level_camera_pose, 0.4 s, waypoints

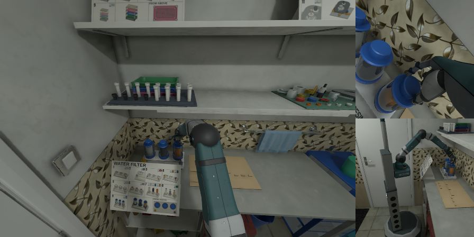R 1 646 726, 0 100 0, -17 0 98, 16, tips -6 26 124, 36 69 126, 6 45 69. Base. Camera 847, 0 50 86, 100 0 0
R500661432500600500483500598016t500500500i500500500m500500500 B500500500

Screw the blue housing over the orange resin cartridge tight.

R500661432500600500482500598011t516502500i487495498m500500499
